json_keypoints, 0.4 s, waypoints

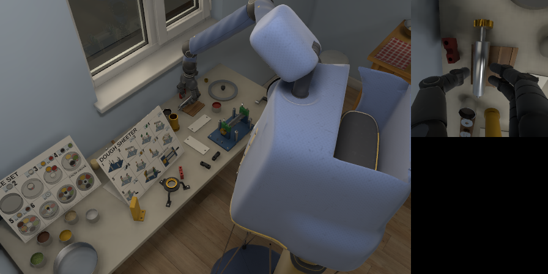R 682 -703 61, 9 -2 -100, -96 27 -9, 41, tips 0 -32 177, 15 31 178, -15 31 178. Base. Camera 46 692 1523, 23 -60 -77, -94 -35 0
{"arm": {"points": [671.7, -700.4, 180.3, 711.3, -711.0, 63.6, 653.2, -694.4, 58.1], "thumb": [0.0, -32.3, 176.7], "index": [15.2, 30.9, 178.0], "middle": [-15.2, 30.8, 177.5]}, "base": [0.0, 0.0, 0.000]}

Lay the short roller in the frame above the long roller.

{"arm": {"points": [670.5, -700.7, 149.4, 711.0, -711.8, 32.9, 652.5, -695.0, 27.0], "thumb": [0.0, -32.6, 175.9], "index": [15.2, 31.6, 177.8], "middle": [-15.2, 31.2, 177.6]}, "base": [-0.1, 0.0, 0.000]}
